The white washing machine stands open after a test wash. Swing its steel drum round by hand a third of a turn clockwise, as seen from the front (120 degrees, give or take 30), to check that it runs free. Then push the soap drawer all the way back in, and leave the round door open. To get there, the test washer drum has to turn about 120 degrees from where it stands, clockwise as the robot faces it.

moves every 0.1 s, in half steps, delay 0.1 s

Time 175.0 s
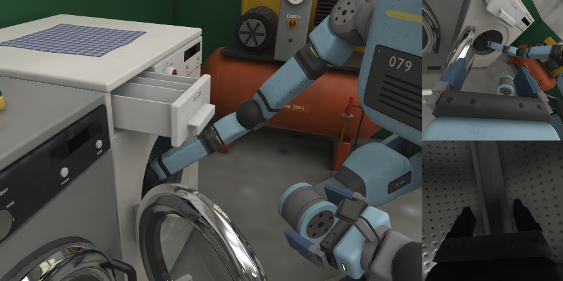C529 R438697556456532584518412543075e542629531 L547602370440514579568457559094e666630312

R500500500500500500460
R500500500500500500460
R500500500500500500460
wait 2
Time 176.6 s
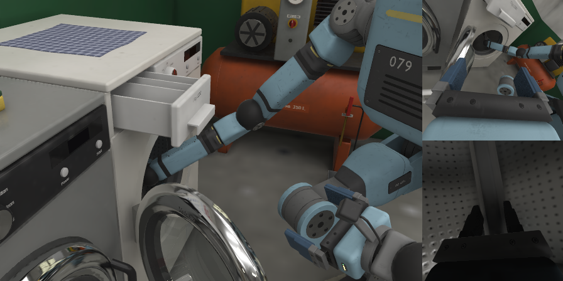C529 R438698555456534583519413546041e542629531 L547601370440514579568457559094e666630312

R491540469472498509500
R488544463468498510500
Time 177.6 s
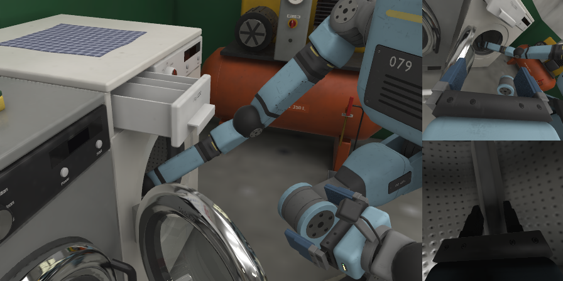C529 R430717532442565550532461587041e539630519 L547602370440514579568457559094e666630312

R484516445466498512500
R483512444466498512500
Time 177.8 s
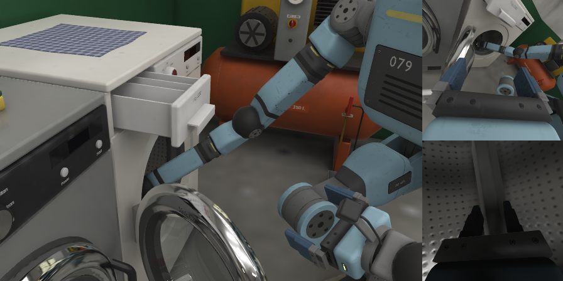C529 R428719526439567541533475591041e538630516 L547601370440514579568457559094e666630311

R483508444468498510490
R483504444466498512500
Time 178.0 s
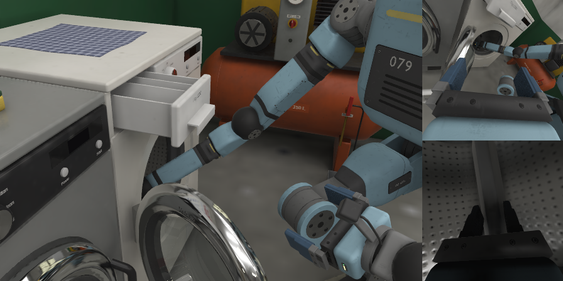C529 R426720520435569531533489594041e537629514 L547601370440514579568457559094e666630311

R483500444466498512500
R483496444466498512500
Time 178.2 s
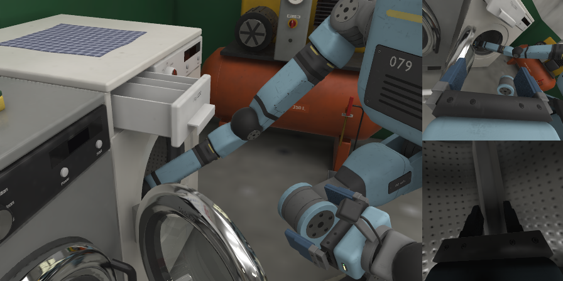C529 R424720513432570522533503594041e537629513 L547601370440514579568457559094e666630312

R481492442466498512500
R483488444466498512500
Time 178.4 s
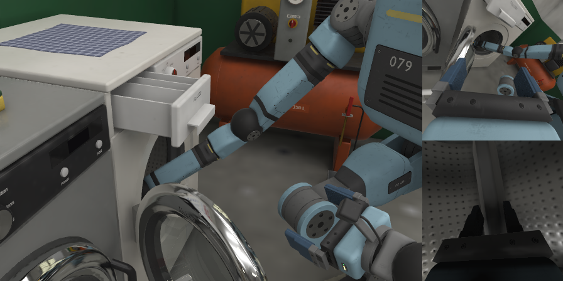C529 R422719507428569513533517593041e536629511 L547601370440514579568457559094e666630312

R483484446466498512500
R484480448466498512500
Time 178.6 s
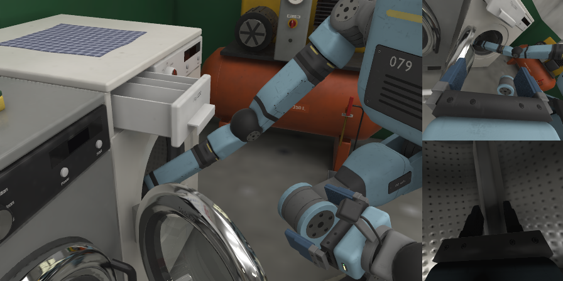C529 R420717501425566503531531590041e536629510 L547601370440514579568457559094e666630312

R484476448466498512500
R484472451468496513500
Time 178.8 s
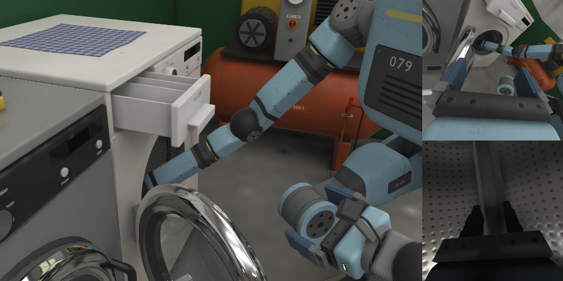C529 R419714495422563494530544585040e536629510 L547602370440514579568457559094e666630312

R484468451468496513500
R484464453466498512500
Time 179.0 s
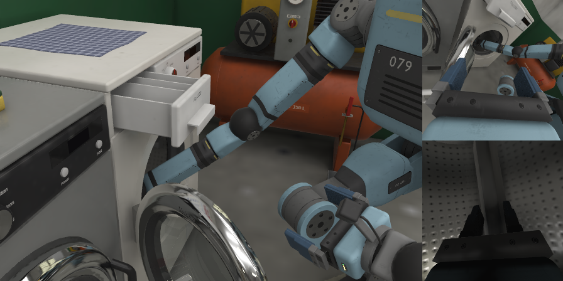C529 R417711490420558486527556578040e536629512 L547601370440514579568457559094e666630312

R484460453465498513500
R487460459468498513500
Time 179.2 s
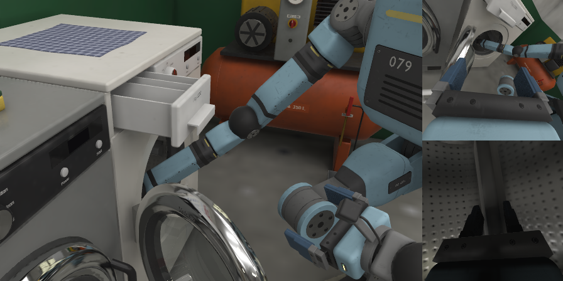C529 R415707485417552478524568570040e535628514 L547602370440514579568457559094e666630312

R488460463472498512500
R490464470476498510500
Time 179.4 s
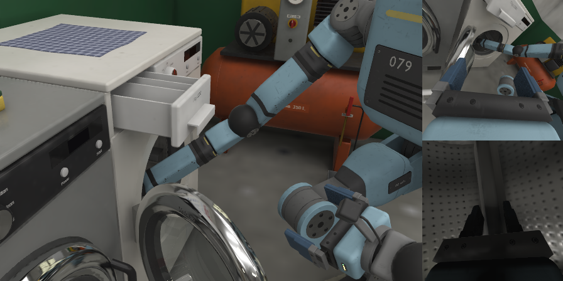C529 R414702481415545472521577560040e535628515 L547602370440514579568457559094e666630312

R493476479484498507500
R496486487490498504500
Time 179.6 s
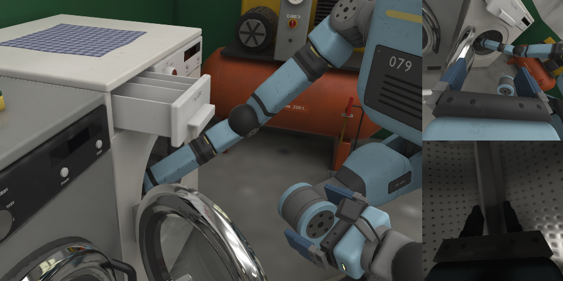C529 R413698478414539468518583552040e535628516 L547601370440514579568457559094e666630312

R496496493
hold
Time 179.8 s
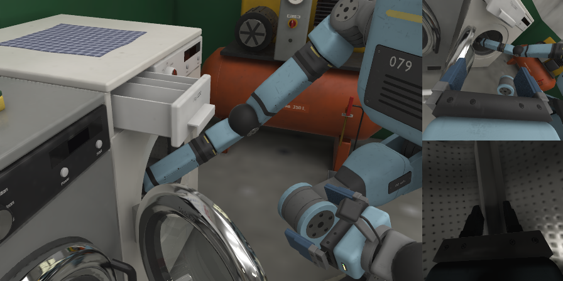C529 R413696477413536466516586549040e535627516 L547601370440514579568457559094e666630312

hold
R500502500500500500500
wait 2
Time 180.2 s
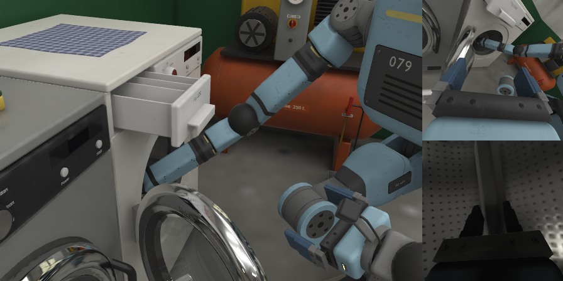C529 R413696477413536465516586548040e535627516 L547602370440514579568457559094e666630312

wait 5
R499500499500500500540 L493500507497500497486
R499500499500500503540 L486498517494498494472
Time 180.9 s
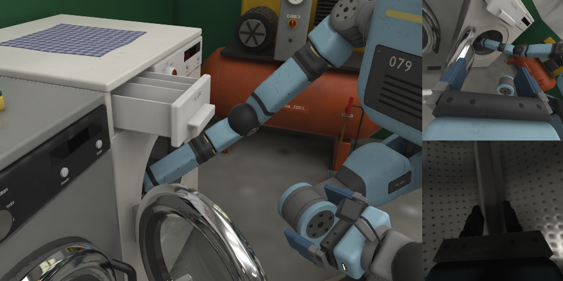C529 R413696477413536465516586549040e535627516 L546602370440514579568457559094e666630312

R501496501500500503540 L478492534490496493500
R509492508500500500540 L472488551486496489463
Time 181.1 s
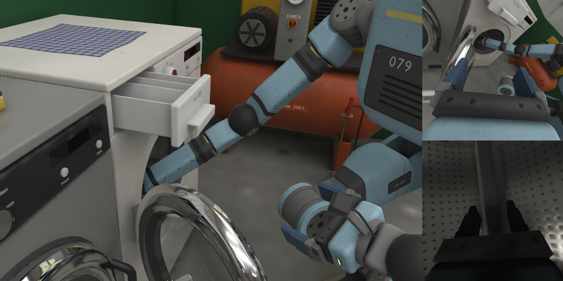C529 R413696476413535465515586548063e535627516 L544601373440518578566457561077e663629311

R523480525500500503520 L465482570482494485500
R540468537500498506500 L461478579479492482486e397492516
